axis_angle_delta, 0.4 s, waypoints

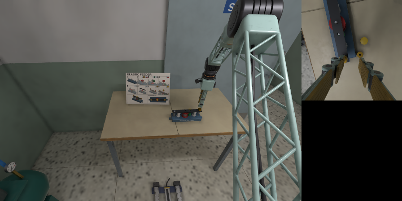R 901 -262 946, -1 0 -100, 95 -32 -1, 42. Camera 65 205 1670, 78 -5 -63, -6 -100 0

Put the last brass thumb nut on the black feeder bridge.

position: 1.3 -0.3 -0.1; rotation: 0.00 -0.01 1.00 30.9
